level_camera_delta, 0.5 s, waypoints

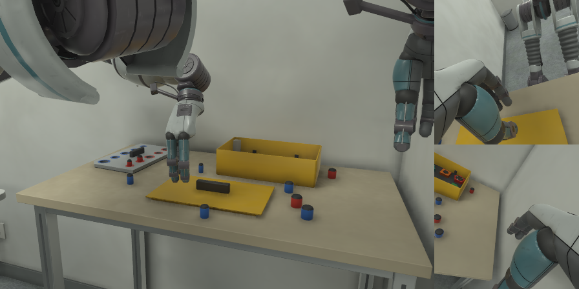R 309 114 544, 0 100 0, 58 0 81, 119, tips 21 -14 152, 30 130 154, 6 130 155. L -85 271 797, 1 100 0, 0 0 100, 32, tips 22 -32 153, 30 -84 154, 5 -85 155. Base. Camera 351, 0 25 97, 100 -2 0

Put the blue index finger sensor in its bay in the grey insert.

R500500500500500500500 L560513423501496501501t500500501i500500500m501499500 B500500500
